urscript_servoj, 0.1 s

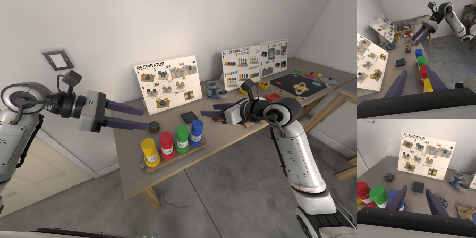R joints 29 21 -18 117 -138 78 -3, 564 -89 189, 63 53 -57, 64 -77 0, 64. L joints 18 49 2 126 -90 79 -22, 435 169 234, 38 -73 -57, -89 -46 0, 64. Torso joints 380. Base. Head 6 45. Camera 151 8 532, 71 7 -70, 10 -99 0
servoj([0.5103, 0.3716, -0.3191, 2.0357, -2.4080, 1.3658, -0.0532]) # right
rq_move(127) # right
servoj([0.3094, 0.8466, 0.0319, 2.2064, -1.5723, 1.3769, -0.3918]) # left
rq_move(128) # left
set_torso([0.380])
set_base([0.000, 0.000, 0.0000])
set_head([0.1017, 0.7825])

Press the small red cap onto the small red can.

servoj([0.5113, 0.3716, -0.3195, 2.0364, -2.4088, 1.3677, -0.0518]) # right
servoj([0.3202, 0.8937, 0.1342, 2.1458, -1.4616, 1.4433, -0.4389]) # left
set_base([0.000, 0.000, -0.0001])
